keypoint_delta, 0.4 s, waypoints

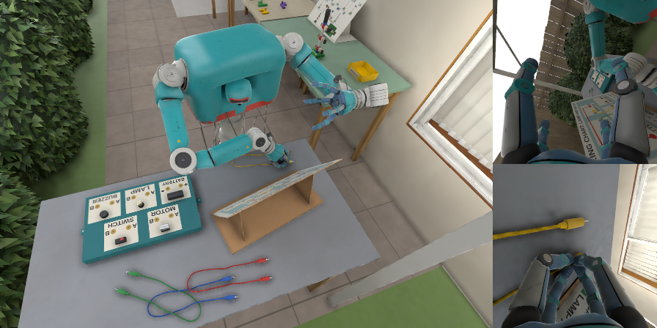R 203 863 665, 67 74 6, 58 -48 -66, 4, tips 0 -12 121, 6 0 123, 0 6 123, -13 0 121. L 239 519 622, -97 7 -22, -17 42 89, 126, tips 0 73 123, 73 0 123, 0 -73 123, -73 0 123. Base. Camera 880, 2 80 60, 100 -3 0

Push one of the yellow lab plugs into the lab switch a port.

R492468494501498499497502506t500504499i491500495m500491495r507500497 L500500500
